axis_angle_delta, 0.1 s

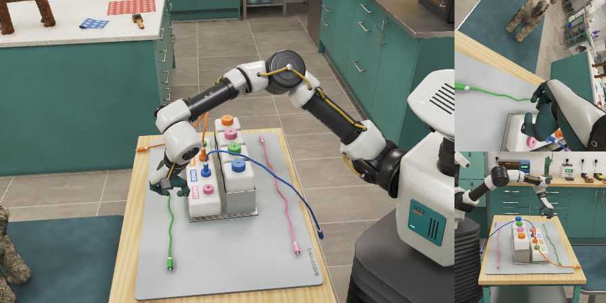R 485 -497 976, -36 2 -93, 51 -83 -21, 13, tips 17 27 106, 17 67 108, 7 44 74, -10 40 66, -21 39 59. Base. Camera 928 319 1741, -50 -66 -57, -78 62 -3

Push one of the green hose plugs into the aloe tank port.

position: 2.3 2.3 -0.3; rotation: 0.35 -0.77 0.53 9.6; gripper: 1.3; thumb: 0.0 0.0 0.0; index: 0.0 0.0 0.0; middle: 0.0 0.0 -0.1; ring: 0.0 0.0 0.0; little: 0.0 0.0 -0.1
base: 0.0 0.0 0.0
